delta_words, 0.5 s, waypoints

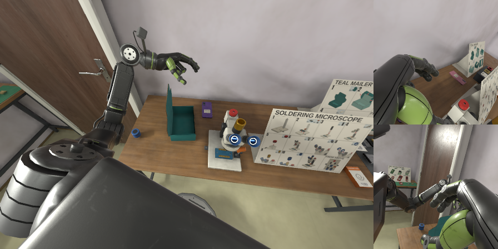R 250 114 60, -71 71 -4, -58 -54 62, 46, tips 15 16 124, 24 77 126, 7 77 125, -10 40 66, -21 39 59. L 12 279 455, 76 49 -43, -54 10 -84, 77, tips 15 -1 125, 24 -93 126, 6 -93 126, -10 -40 66, -22 -39 59. Base. Head 26 53. Camera 663, 0 80 60, 100 0 0

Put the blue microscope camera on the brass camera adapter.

R left 1 open 1t500500500i500501500m500501500r500500500l500500500 L left 171 down 106 away 14 tipnear 2 ccw 13 tipleft 2 open 1t500501499i500500499m500501500r500500500l501501500 B500500500 E499500
